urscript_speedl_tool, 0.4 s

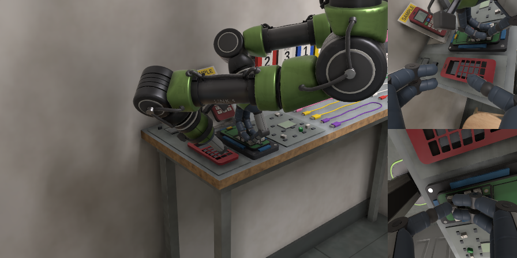R 131 510 1010, 8 100 -2, -42 5 90, 0, tips 0 -9 129, 12 9 131, -12 7 130. L 13 450 950, 19 52 84, 68 54 -49, 40, tips 0 29 130, 12 -28 131, -12 -28 131. Base. Camera 534, -1 42 91, 100 3 0

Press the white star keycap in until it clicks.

speedl(in_tool([0.000, 0.000, 0.000, 0.00, 0.00, 0.00]), a=5) # right
rq_move(232) # right
set_thumb([0.000, -0.012, 0.000]) # right
set_index([0.000, 0.012, 0.000]) # right
set_middle([0.000, 0.013, 0.002]) # right
speedl(in_tool([0.000, 0.000, 0.000, 0.00, 0.00, 0.00]), a=5) # left
rq_move(174) # left
set_thumb([0.000, 0.000, 0.000]) # left
set_index([0.000, 0.000, 0.000]) # left
set_middle([0.000, 0.000, 0.000]) # left
set_base([0.000, 0.000, 0.000])
